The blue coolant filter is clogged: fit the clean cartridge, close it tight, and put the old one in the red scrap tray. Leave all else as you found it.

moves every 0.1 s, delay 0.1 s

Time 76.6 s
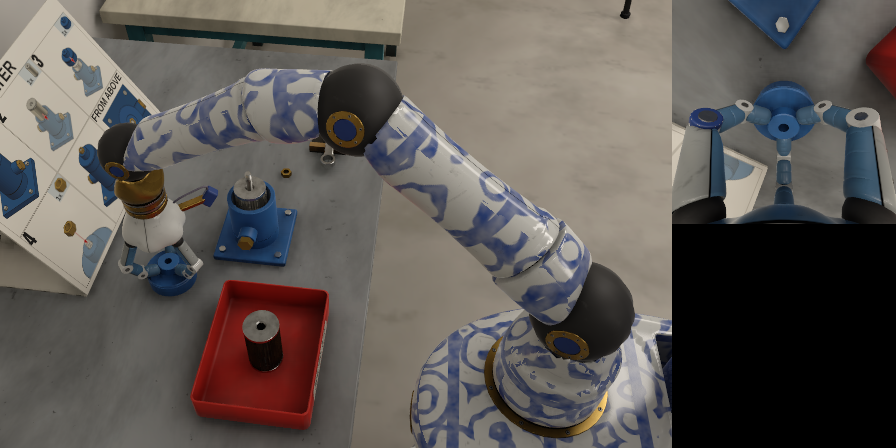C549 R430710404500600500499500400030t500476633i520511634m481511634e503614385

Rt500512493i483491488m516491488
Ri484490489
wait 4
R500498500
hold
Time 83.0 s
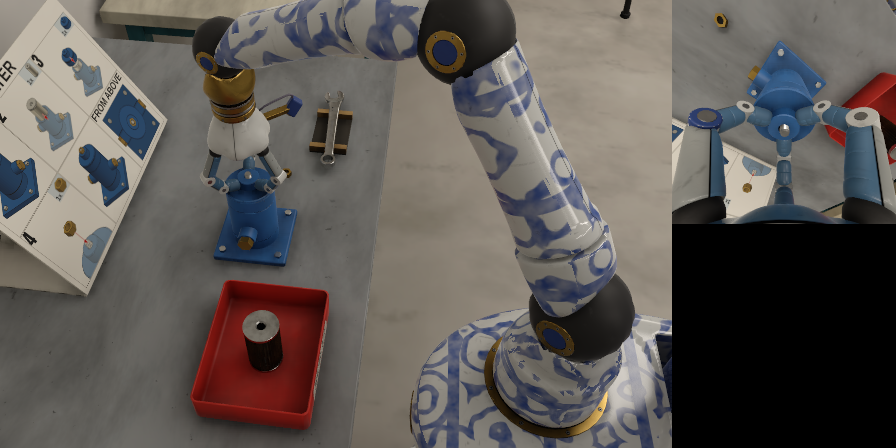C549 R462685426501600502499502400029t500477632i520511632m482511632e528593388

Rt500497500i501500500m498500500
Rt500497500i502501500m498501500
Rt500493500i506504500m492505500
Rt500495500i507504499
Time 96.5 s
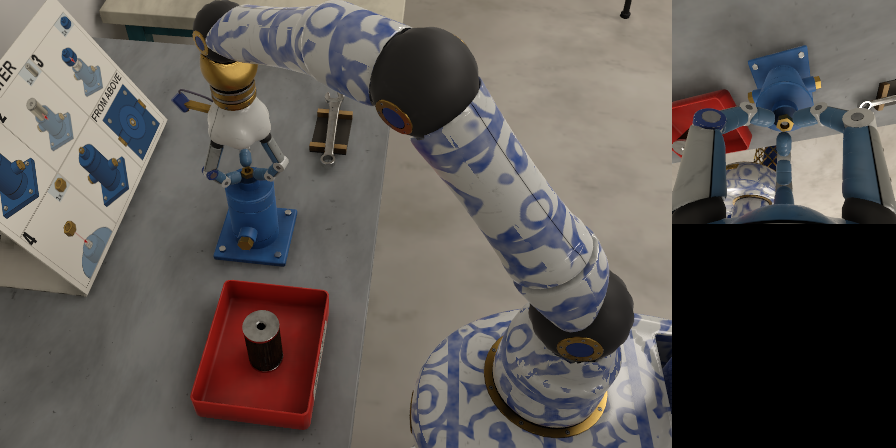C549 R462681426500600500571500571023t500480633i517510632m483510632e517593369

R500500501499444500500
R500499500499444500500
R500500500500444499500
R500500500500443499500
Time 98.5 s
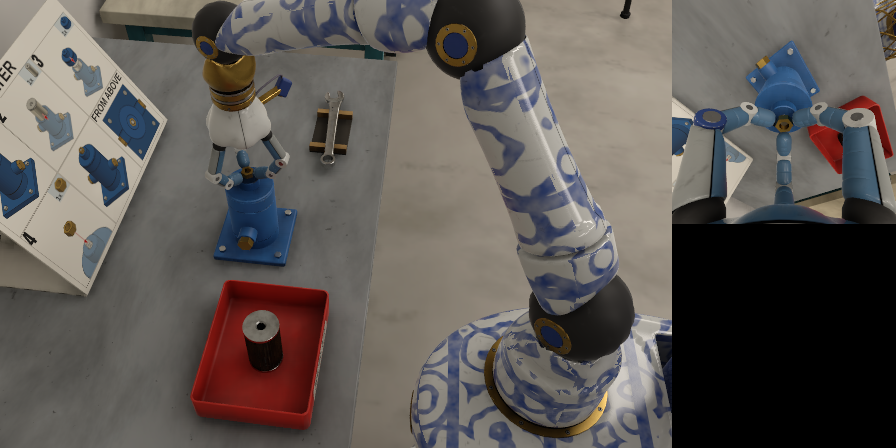C549 R462680426500600500535500406021t500481633i516509632m484509633e530592389

Rt500505500i496498500m504498500
R500500500500500500500t500499499i496498500m504497500
R501500500i501500500m504497500
Rt500502499i498499499m502499499
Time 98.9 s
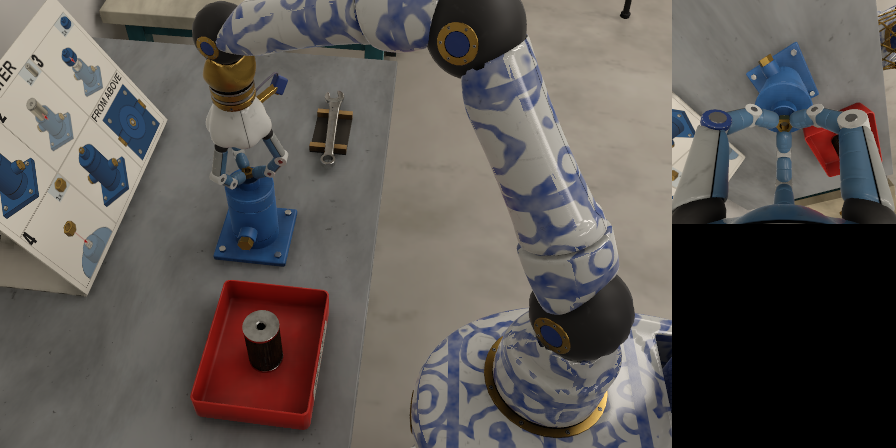C549 R462680426500600500539500408014t500484633i513508633m488507633e531592389

Rt500506497i495497496m505498496
R500500501500504500500t500508497i491495495m507496494
R500500500500525500500
R500499500501546501500t500505497
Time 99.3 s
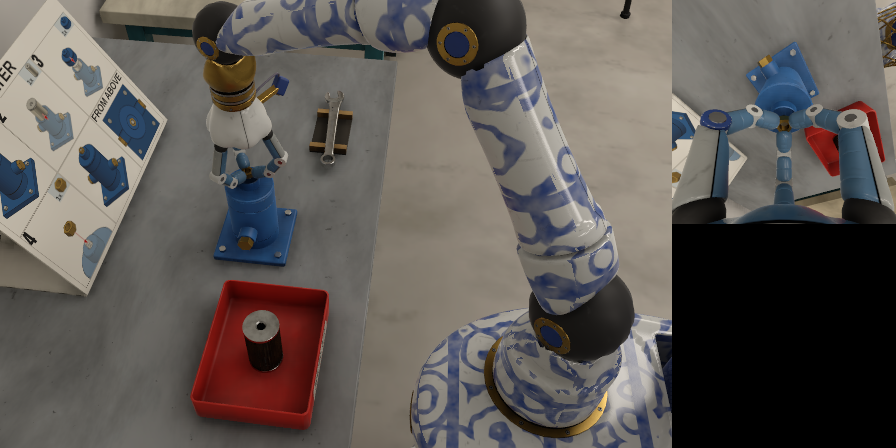C549 R462680426500600500537500407012t500486632i513507632m488507632e530592389

R500499500501554501500i492496495m507496495
R500499499500556501500t500506496i491495494m509495494
R500499499501557501500t500507495i490495493m510494493
R500499499501556501500t500508495
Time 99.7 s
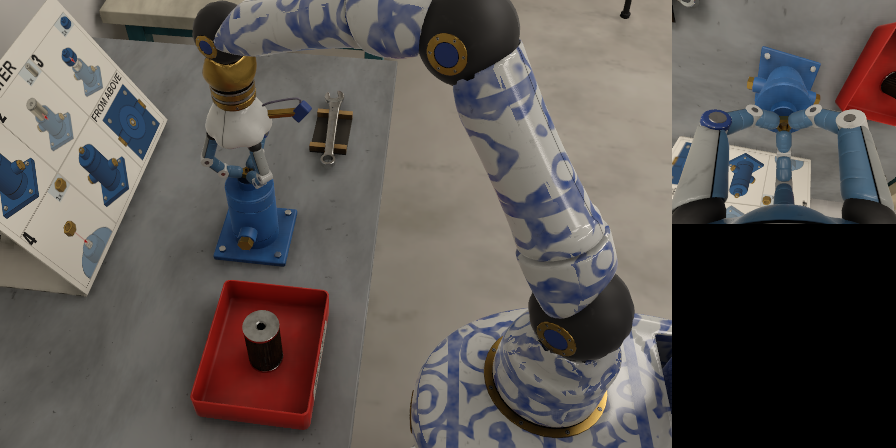C549 R462681426500600500451500413012t500486632i512507632m488507632e528592385

R500499499501556501500
R500499500500557501500
R500499499500556501500
R500499499501556501500
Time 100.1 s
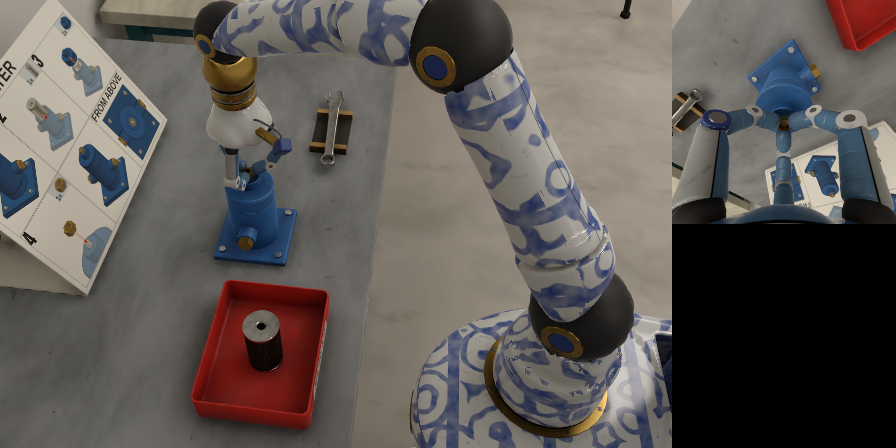C549 R462681426500600500402500482012t500486632i512507632m488506632e526591381

R500499499501556501500
R500499499501556501500
R500499499501556501500
R500499499500557501500
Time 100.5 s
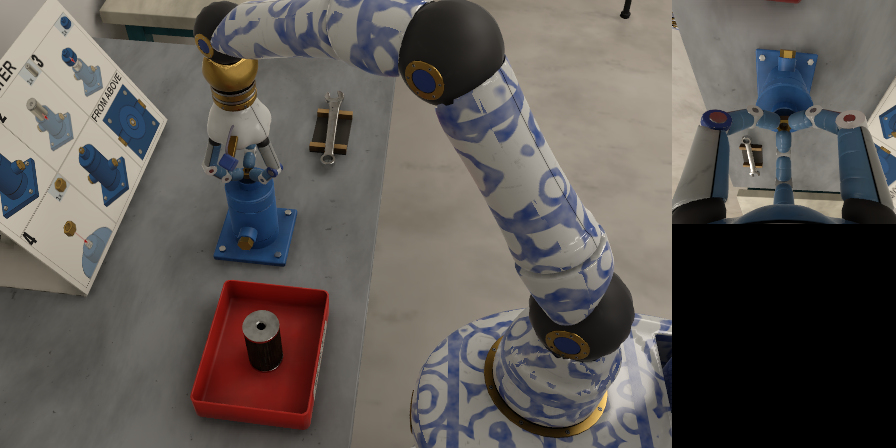C549 R462681426500600500423500564012t500486632i512508632m488507633e523591377

R500499499500557501500
R500499499501556501500
R500498499501556500500
R500498499501556500500
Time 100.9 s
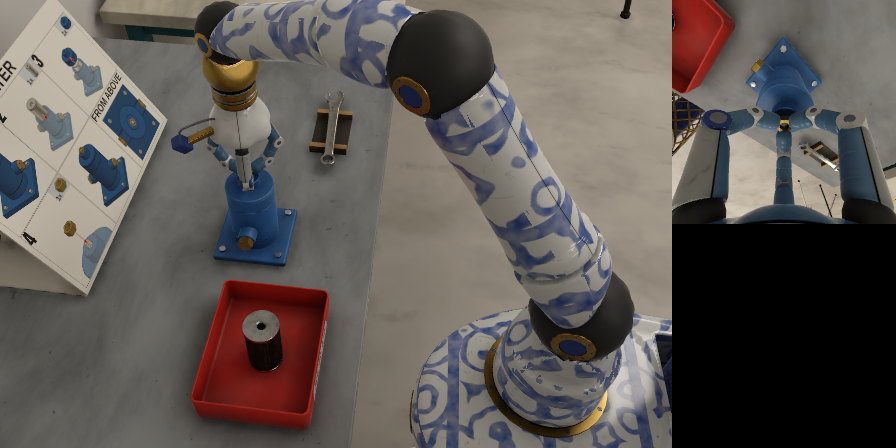C549 R462681426500600500499500600012t500487632i512508632m488507633e520592374

R500499499501556501500
R500500499501556501500
R500500499500556501500
R500500499500556501500
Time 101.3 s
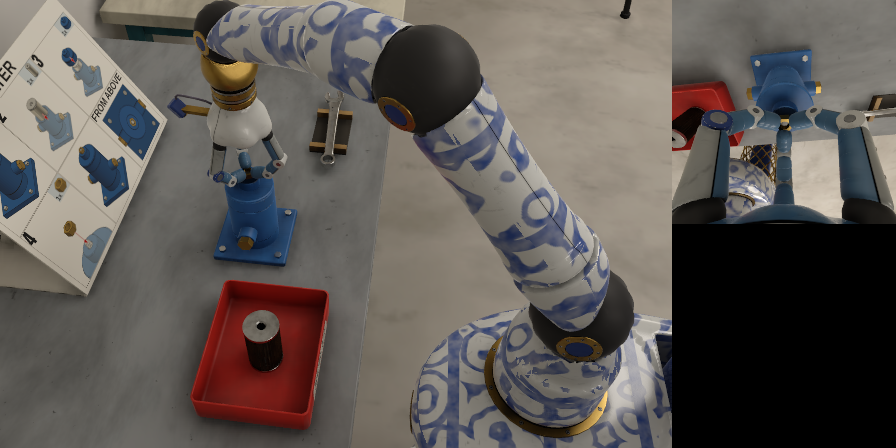C549 R462681426500600500576500565011t500487632i512508633m488507633e517593370

R500500499501557500500
R500499499501553500500t500505496i492495494m508496494
R500499499500532500500t500502499i497498498m503498498
R500500499500510500500t500499500i500501500m499500500
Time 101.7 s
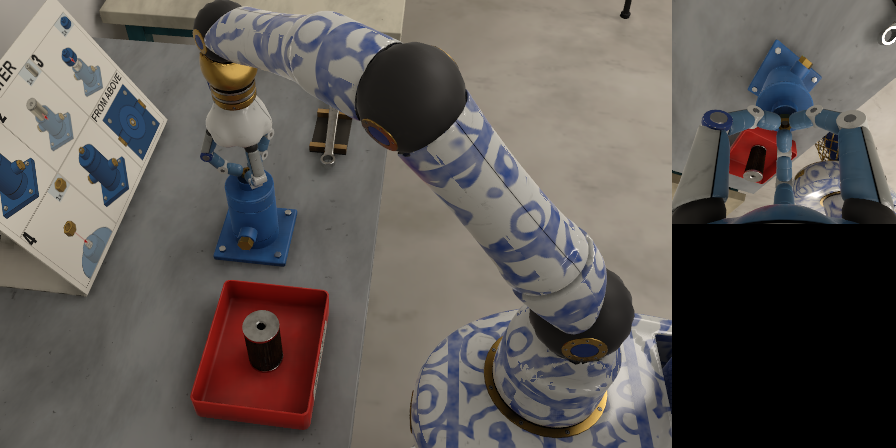C549 R462681426500600500600500496011t500487632i512508633m489507632e514595366

Rt500499500i501501500m498501500
Rt500497500i502501500m497501500
Rt500497500i502502500m497502500
Rt500495500i504502500m495503500
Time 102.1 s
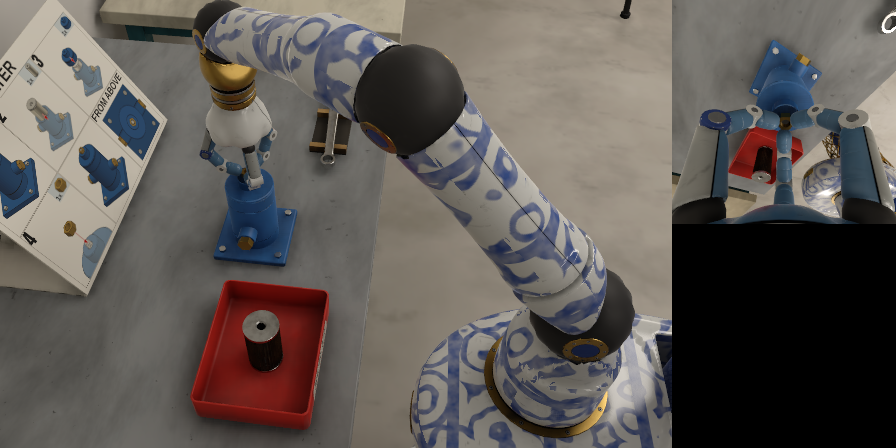C549 R462681426500600500599500487015t500485632i514509633m487508632e513595365

Ri504502500
Ri503501500
Rt500499501i501500500
hold
hold
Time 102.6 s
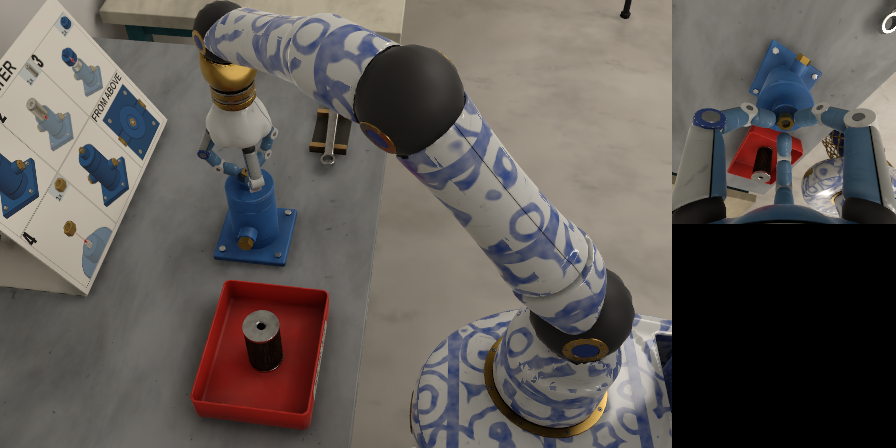C549 R462681426500600500599500488024t500481632i518511633m482510632e513595365

R501500500500476500500
R501500500500452499500
R501499501500445499500
R499499501499444499500
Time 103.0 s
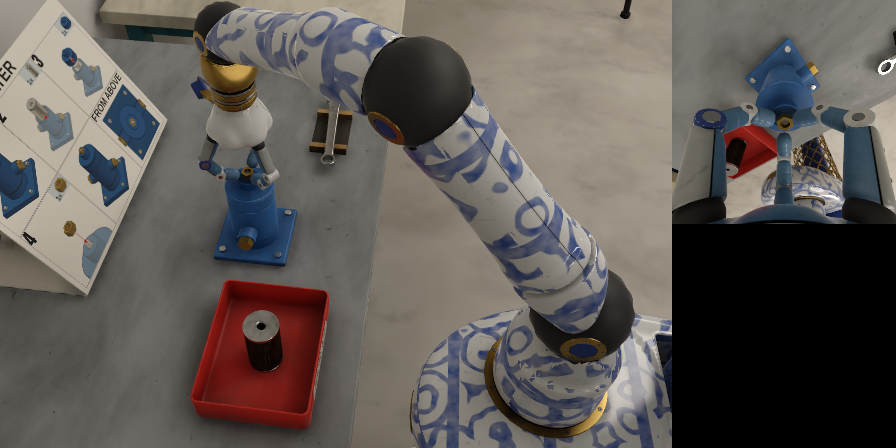C549 R462681426500600500594500534024t500480633i518511633m482510632e515594367

R500500500499443499500
R500501500499444500500
R500500500499444500500
R500500500500444499500
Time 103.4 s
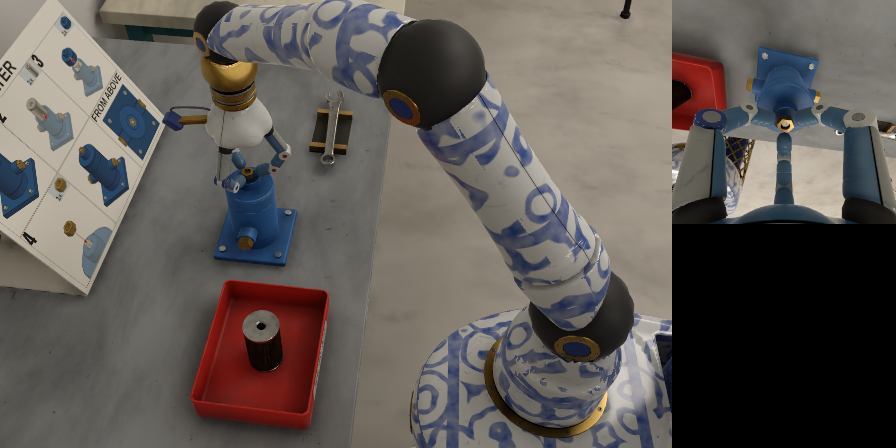C549 R462681426500600500534500594024t500480633i518511633m482510632e518593371

R500500501500444499500
R500500500499444499500
R500500500499444499500
R500500500499444499500
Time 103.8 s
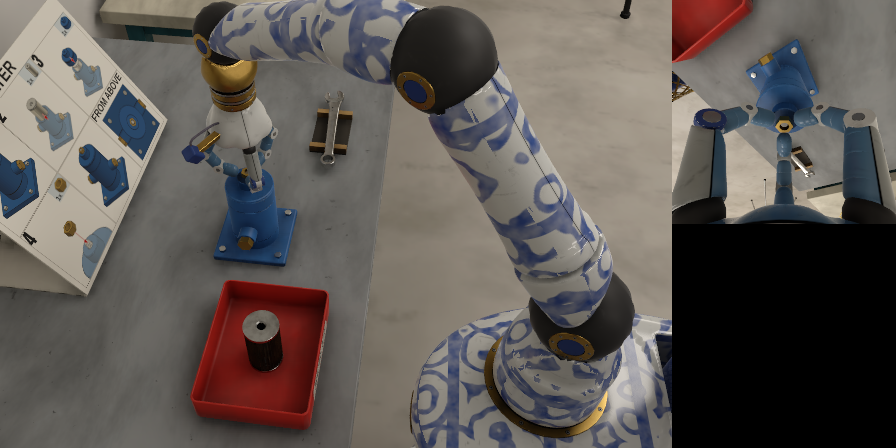C549 R462681426500600500450500587024t500480633i518511633m482510632e521592375

R500500500499443499500
R500500500499443499500
R500500500499444499500
R500500500499444499500
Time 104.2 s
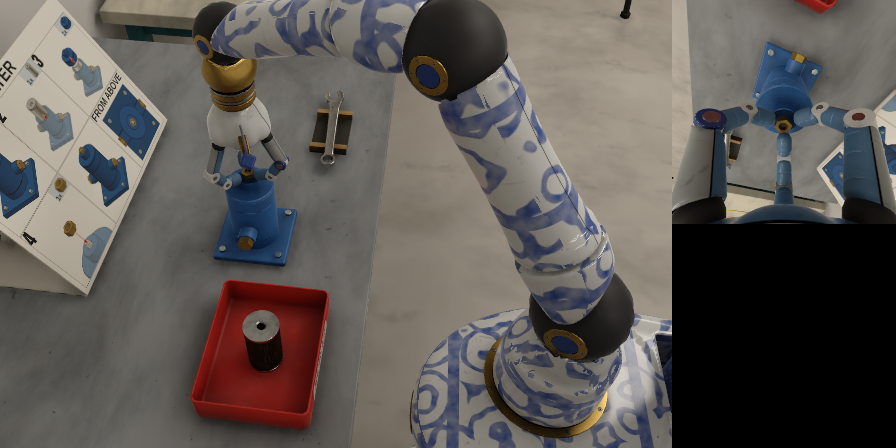C549 R462681426500600500401500517024t500480633i518511633m482510632e524591379

R500500500499444499500
R500500500499444499500
R500500500499444499500
R500500500499444500500
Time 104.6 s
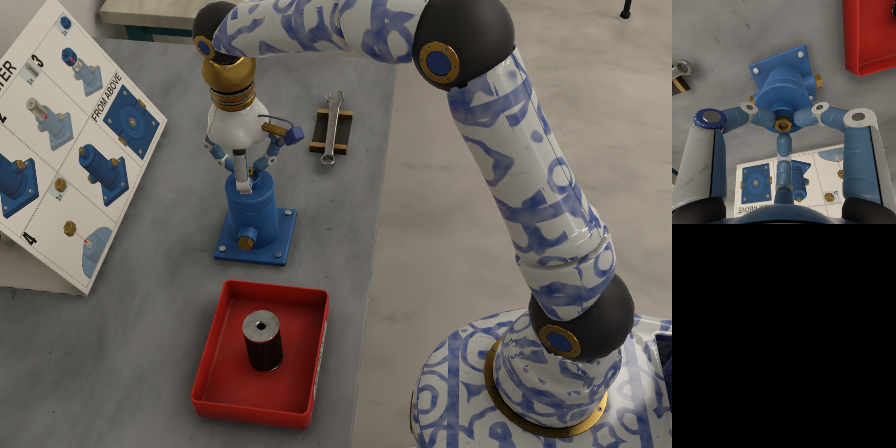C549 R462681426500600500423500436024t500480633i518511633m482510632e526592383

R500500500500444500500
R500500500500444499500
R500500500499444499500
R500500500499447499500t500503500i498498500m502499501
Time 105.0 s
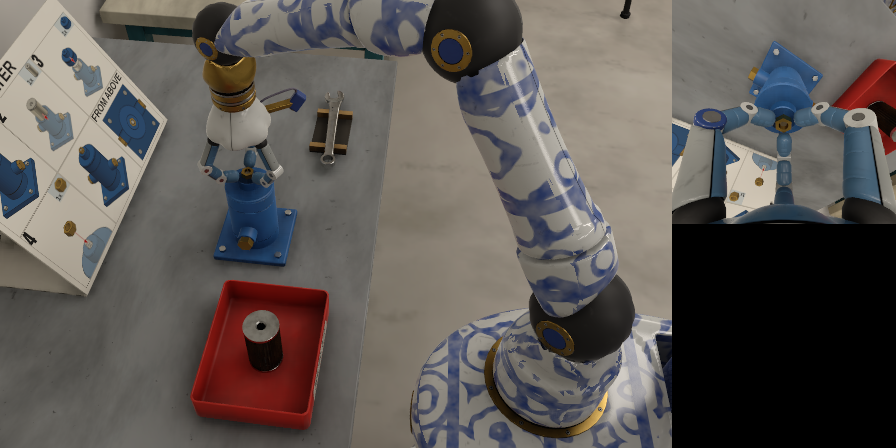C549 R462681426500600500500500400024t500480633i518511633m482510632e529592387

R501500500500468500500t500505500i496497500m504498501
R501500500500490500500t500505500i496497500m504497500
R500500500t500505500i495498500m505497500
R500500500500500500500t500499500i495498500m505497500
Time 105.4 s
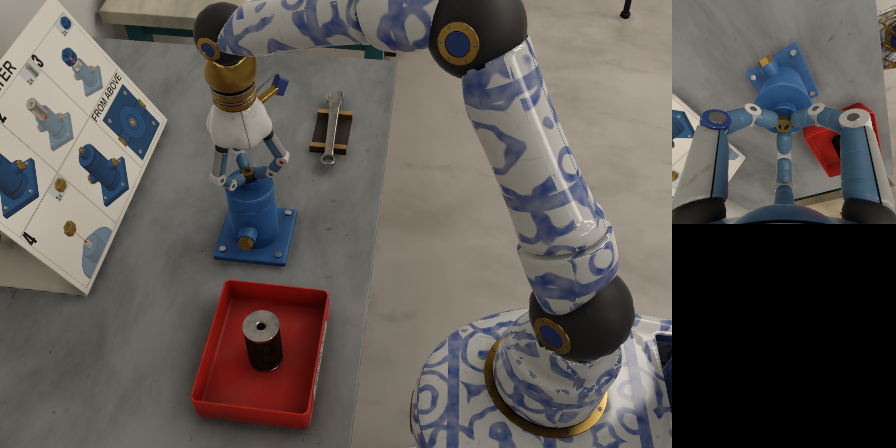C549 R462681426500600500539500408016t500485633i514508633m486508633e531592389

Rt500498499i499500500m505497500
Rt500502498i497498498m503498498
Rt500507496i494496495m506497495
Rt500508496i492495494m506497494
hold
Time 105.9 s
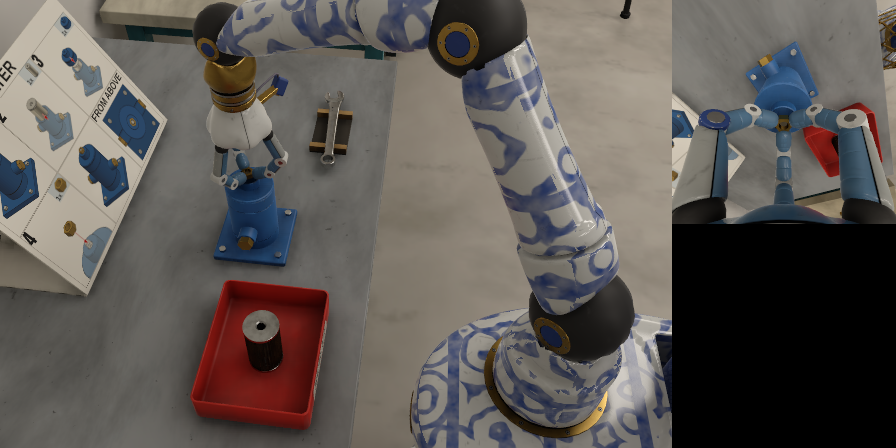C549 R462681426500600500539500408013t500485632i513507633m488507633e531592389

R500499500500504500500m506496495
R500499500500524500500m507496495
R500499500501546501500
R500499500501555501500i492495494m507495494
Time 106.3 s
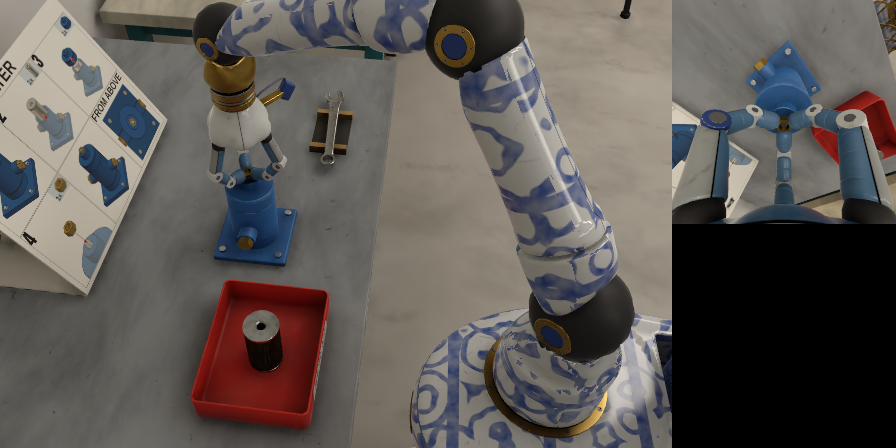C549 R462681426500600500523500403012t500486632i513507632m488507632e530592388

R500499499501556501500t500507496i491494493m508494493
R500499499501556501500i490494493m509494493
R500498499500556501500
R500498500500556501500
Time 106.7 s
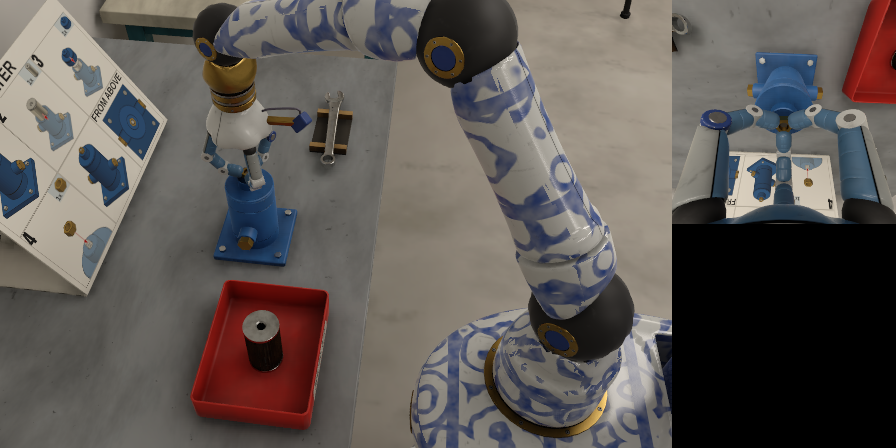C549 R462681426500600500433500426012t500486632i512507632m488507632e527592384

R500499500501557501500
R500499499501557501500
R500498499501556501500
R500498499501556501500
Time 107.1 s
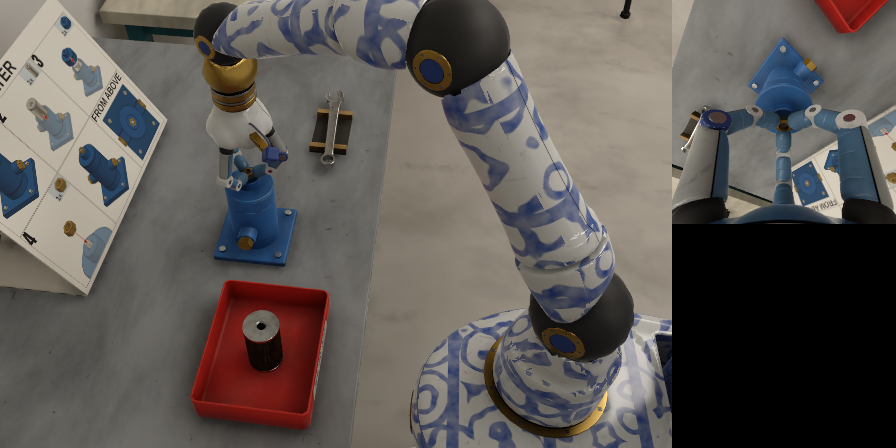C549 R462681426500600500400500504012t500486632i512507632m488506632e525592380

R500498499500556501500
R500499499500556501500
R500499499501556501500
R500498499501556501500
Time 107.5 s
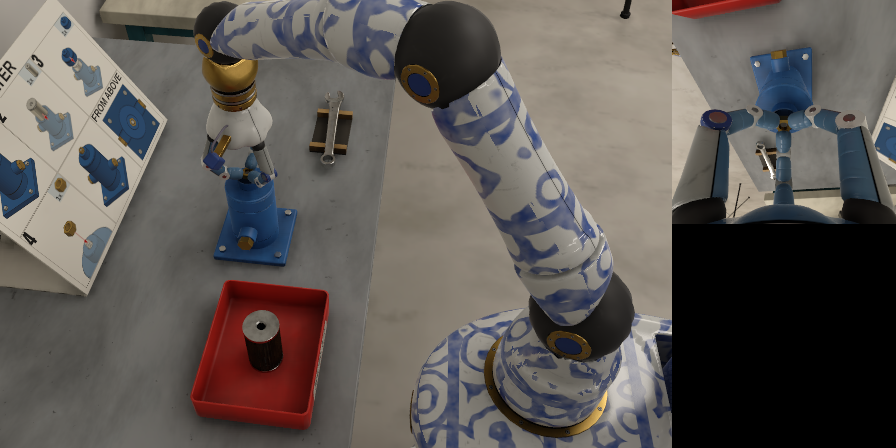C549 R462681426500600500439500579012t500486632i512507632m488507632e522592377

R500498499501556501500i491493493
R500499499501557501500
R500499499500557501500
R500499499500556501500
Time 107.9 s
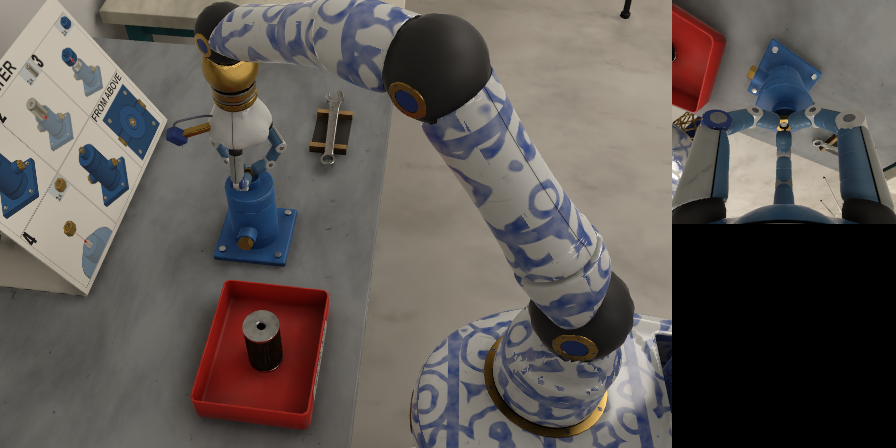C549 R462681426500600500511500599012t500486632i512507632m488507632e519592373

R500499499501556500500
R500499499501556500500
R500499499500556501500
R500500499500556501500
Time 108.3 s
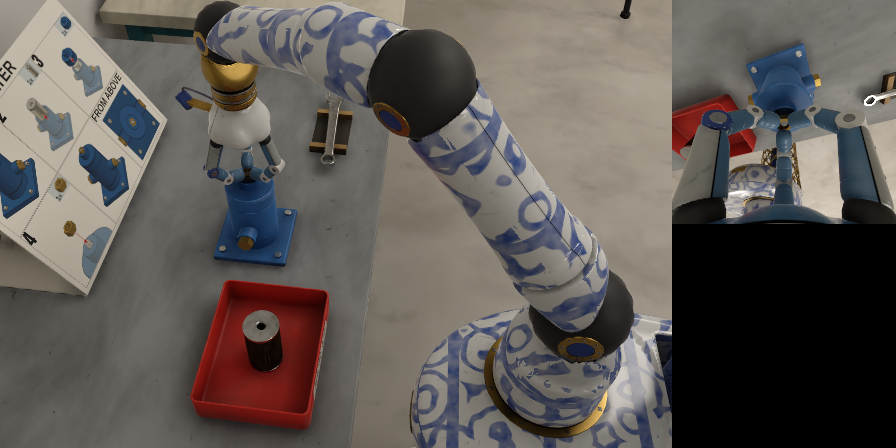C549 R462681426500600500588500547011t500486632i512507633m488507632e516594369

R500500499501553500500t500505497i493495494m507495495
R500500499501532500500t500502499i497498498m503498498
R500500499500510500500t500499500i500501500m499500500
Rt500498500i501501500m498501500
